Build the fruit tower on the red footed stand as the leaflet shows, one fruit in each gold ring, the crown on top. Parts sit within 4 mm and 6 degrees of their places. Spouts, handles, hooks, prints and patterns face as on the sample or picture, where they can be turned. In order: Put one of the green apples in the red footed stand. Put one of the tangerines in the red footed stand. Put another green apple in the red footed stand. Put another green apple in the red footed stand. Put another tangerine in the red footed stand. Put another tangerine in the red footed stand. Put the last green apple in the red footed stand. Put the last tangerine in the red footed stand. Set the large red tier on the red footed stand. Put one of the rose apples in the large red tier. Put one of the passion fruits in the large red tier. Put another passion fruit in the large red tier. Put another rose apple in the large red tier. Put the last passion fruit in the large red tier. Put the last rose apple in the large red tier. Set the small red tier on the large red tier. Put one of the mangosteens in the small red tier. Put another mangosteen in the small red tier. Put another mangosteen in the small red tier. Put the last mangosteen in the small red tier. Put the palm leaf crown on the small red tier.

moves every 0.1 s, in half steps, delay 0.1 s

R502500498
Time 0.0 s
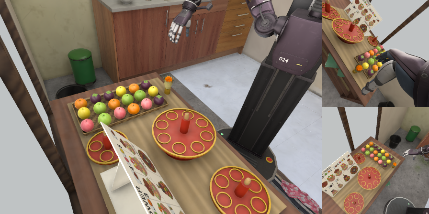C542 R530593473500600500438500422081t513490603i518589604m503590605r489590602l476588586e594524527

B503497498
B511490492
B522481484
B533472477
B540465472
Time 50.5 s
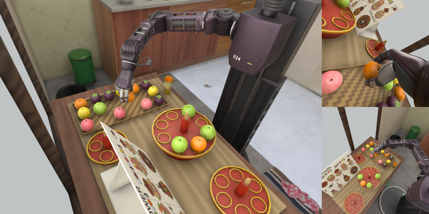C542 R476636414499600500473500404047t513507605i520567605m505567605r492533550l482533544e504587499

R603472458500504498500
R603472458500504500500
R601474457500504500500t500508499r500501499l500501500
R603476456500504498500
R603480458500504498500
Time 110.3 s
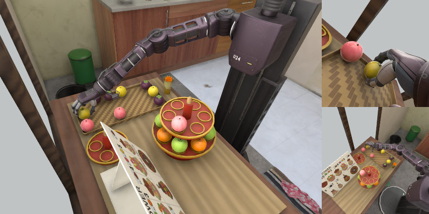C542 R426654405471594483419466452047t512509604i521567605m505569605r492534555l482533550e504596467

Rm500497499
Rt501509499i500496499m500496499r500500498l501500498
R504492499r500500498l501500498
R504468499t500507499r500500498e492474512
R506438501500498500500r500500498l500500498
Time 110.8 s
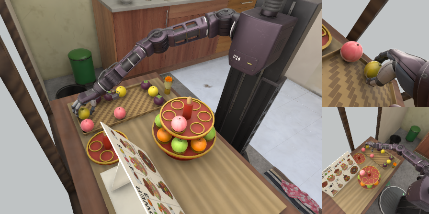C542 R427654405471594483419466452044t513511605i520568605m505568605r492534553l483533548e504596467

R526416498500492500500
R552406496500484500500i499496500r500500498l500500498
R580410492500476500500
R598420488500470498500
R608430486500464498500r500501498l500501499e501450567
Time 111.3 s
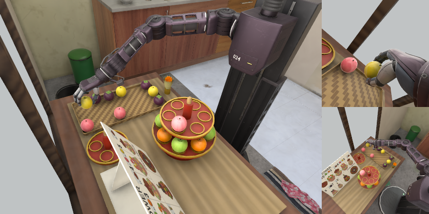C542 R435636404472594480424466445044t513511604i520568605m505568605r492534550l482533545e501584480

R609438485502462498500
R611442485502458498500
R611444485501456496500
R609448485499456496500
R609450485499456496500
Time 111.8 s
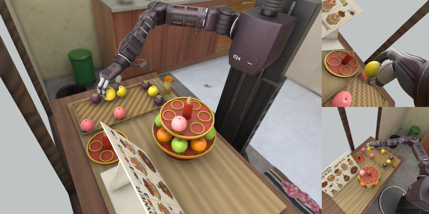C542 R461621401481594473444467424044t513511604i520568605m505568605r492535549l482534544e502573493

R608454486502454498500
R608456486502454498500
R607458484502454498500e506466507
R609460484502456498500
R611460483502456498500
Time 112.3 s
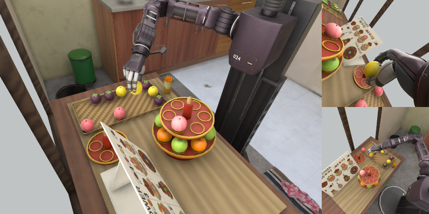C542 R487610398494595469475468408044t513511604i520568605m505568605r492535548l482534544e503566498

R615460482501456496500
R619464481501456496500
R621470481500458498500
R623478480500460498500
R621490481502464498500e497482458
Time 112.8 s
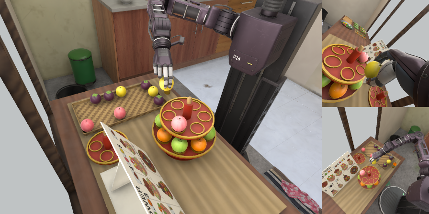C542 R515601394507595470509469405044t513511604i520568605m505568605r492535548l482534544e503562495

R611518483502468498500
R593548485502474500500
R559566491500484498500
R528566496500492498500
R506544501
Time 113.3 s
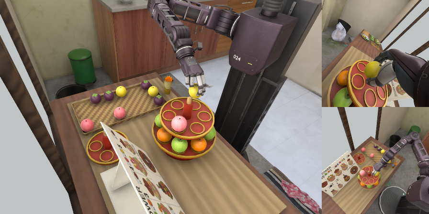C542 R539607390515595473531470410044t513511604i520568605m505568605r492535548l482534544e502562484

hold
R502502500
hold
hold
R502510502497500505500
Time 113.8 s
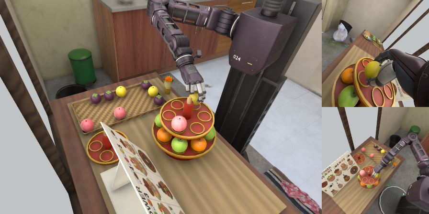C542 R539613390516595473532469410044t513511604i520568605m505568605r492535548l482534544e501565483

R503520503491500506500
R503530505491500506500
R503530503e497520507
R502520502498500502500e498510502
Re500504500
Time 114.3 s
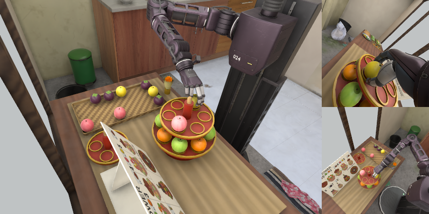C542 R539618391512594469533466412044t513511604i520568605m505568605r492535548l482534544e501569484

hold
R504500501
hold
hold
hold
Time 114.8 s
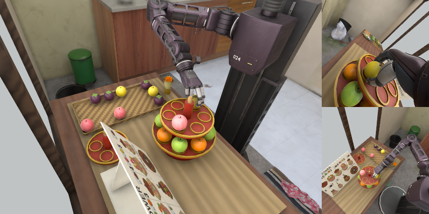C542 R539619391512594469533466412044t513511604i520568605m505568605r492535548l482534544e501570484

Rt500504500i500498500m500498500
Rt501500500i500499500m500499500
Rt500498500i500502500m500502500
Rt500496500i500504500m500505500
Rt500496500i500505500
Rm500503500
Rt500498500r500500502l500500501
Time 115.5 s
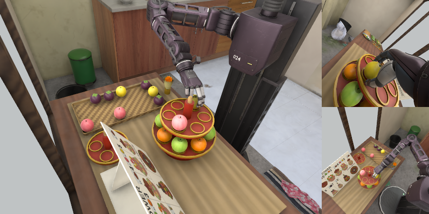C542 R539619391512594469533466412053t513507605i520572605m505573605r492535548l482534544e501570484

R502500500
R500492502r500499505l500499504
R499476506
R499462513r500499504
R497452515
R499460513l500500501e506470519
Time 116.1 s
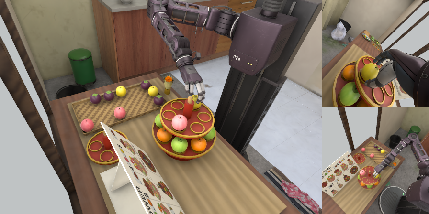C542 R539614393512594468533466412055t513506605i520573605m505573605r492534554l482533548e501567486

Rr499500501l500500502
R502494502
hold
hold
R490498519502502502500
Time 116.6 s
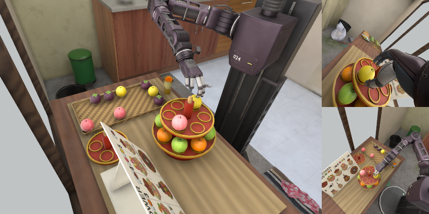C542 R538610394512594469533466412055t513506605i520573605m505573605r491534555l482533550e502563489

R476500538504506501500
R459512563507510503500
R449526575509514504500
R445536582513518505500
R445540582517520504500e529518582
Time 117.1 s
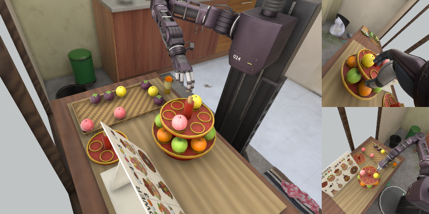C542 R529613407508596472527471408055t513506605i520573605m505573605r491534555l482533550e504565501

R445542582517522504500
R444542580519522504500
R445546582519524504500
R444548580519524502500
R444548580519522502500
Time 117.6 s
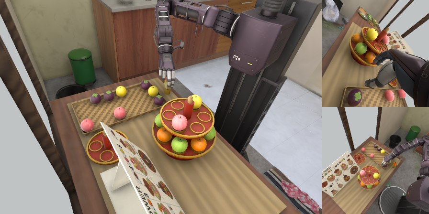C542 R515624428501599486509486401055t513506605i520573605m505573605r491534555l482533550e512571520

R446548578516520500500
R447552575515518501500
R452556568513514501500
R466556549510510500500
R481552527
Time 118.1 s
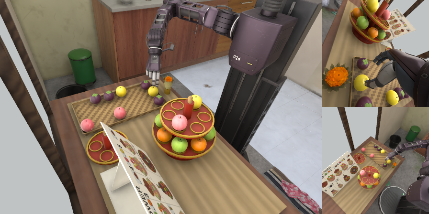C542 R502637447500600498495498400055t513506605i520573605m505573605r491534555l482533550e521577532

R492534508
R498514500
hold
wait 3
R501500496
hold
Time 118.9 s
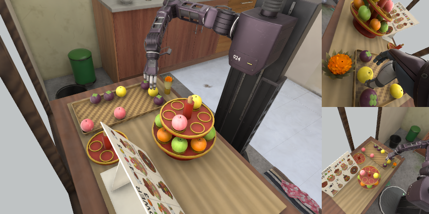C542 R500643449500600500493500400055t513506605i520573605m505573605r491534555l482533550e521578532

hold
hold
R502522500502502502500t500498500i500502500m500502500
R502546500
R502558500
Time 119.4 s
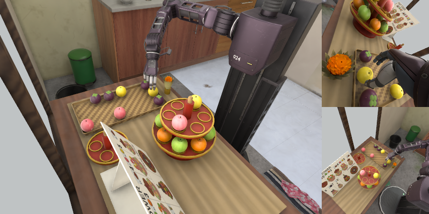C542 R500644449500600500493500400055t513505605i520573605m505573605r491534555l482533550e520578531

R502554498
R502534498
hold
hold
hold
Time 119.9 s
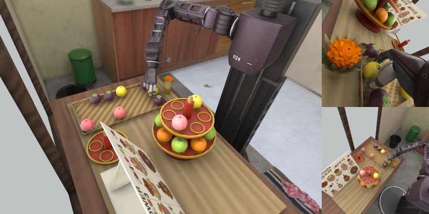C542 R500654449500600501492501400058t513504605i520575605m505575605r491534555l482533550e517579528

Rt500505500i500494500m500495500
hold
Rt500505500m500495500
Rt500504500i500495500m500495500
Rt500504500i500495500m500495500
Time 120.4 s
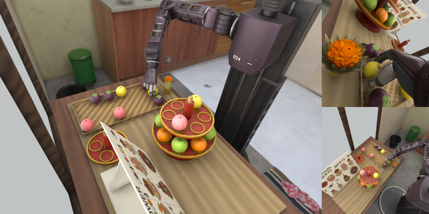C542 R500654449500600501492501400048t513508605i520569605m505570605r491534555l482533550e517579528

Rt500499500i500495500m500495500
Rt500502500i500499500m500499500
Rt500507500i500499500m500499500r500500499l501500499
Rt501510500i500499500r500500497l501500498
Ri499497500m500497499
Rt500508499i499495500m500496499l501500498
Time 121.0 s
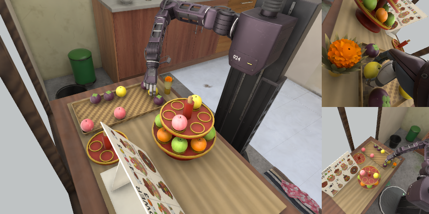C542 R500654449500600501492501400045t513510605i520567605m505567605r491534555l482533549e517579528

Rm500495499r500500498l500500498
R502484500r500500498
R502458500r500500498l500500498
R507430486
R517414465500502500500r500501498l501501498
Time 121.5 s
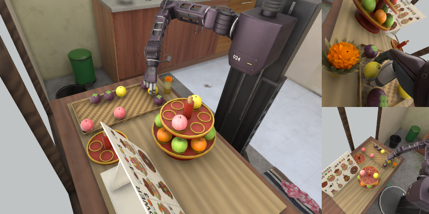C542 R500651449500600501492500400043t513511604i520566606m505566605r491533551l482533546e519579529

R526408443500506500500
R533410427500506500500
R537414418500508500500
R538418415500508500500r500501499l500501499
R540420415500510500500e459458425
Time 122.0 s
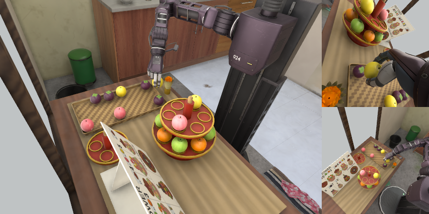C542 R506629436500600501488500401043t512511604i520566606m505566605r492534549l482534544e514574524

R540420415500510500500e462450421
R540424415500510500500e468444411
R542424413500510500500
R541426411498512498500
R541428411498512498500
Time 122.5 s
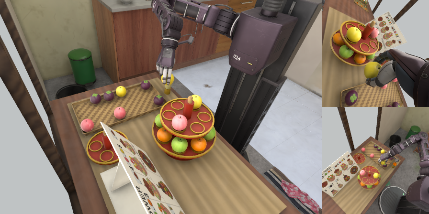C542 R515610415499600501480501402043t512511604i520566606m505566605r492535549l482535544e505562503

R543430408498512500500
R545434408500510500500e509438395
R546438404500510500500
R548446403500512500500
R549458401498510500500
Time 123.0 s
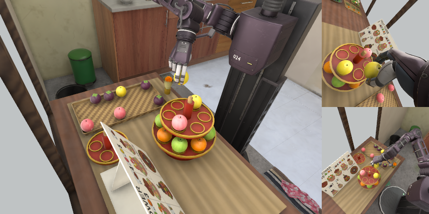C542 R525594392500600501470501405043t512511604i520566606m505566605r492535549l482535544e506548477

R550472394498510500500
R547504399500510500500e539486393
R541542411498508500500
R532578433498508500500
R520604461498506500500
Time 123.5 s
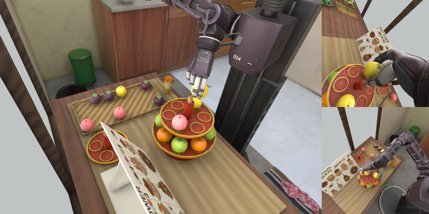C542 R536591368500600501462501407043t512511604i520566606m505566605r492535549l482535544e514543450

R510606481498504500500
R505592495498502500500e495544479
R502560500
R502530502
hold
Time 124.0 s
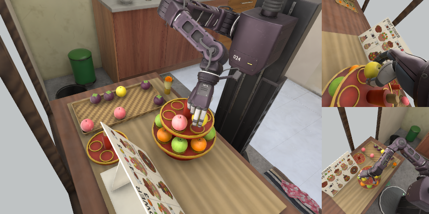C542 R538613362500600500459500409043t512511604i520566606m505566605r492535549l482535544e514553441

hold
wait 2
R502498502
R503498503
hold
hold
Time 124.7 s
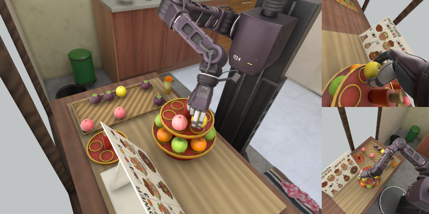C542 R538614363500600500459500409043t512511604i520566606m505566605r492535549l482535544e514554441

hold
R504508501
R505518503
R503524503502500500500
R502520502
R502512500
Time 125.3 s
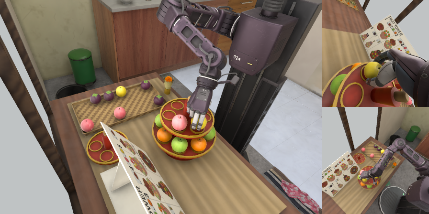C542 R538618363500600501459501409043t512511604i520566606m505566605r492535549l482535544e513556441

hold
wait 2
Rt501504500i500498500m500498500
Rt499500500i500499500m500499500
Rt500498500i500502500m500502500
Rt500496500i500504500m500504500
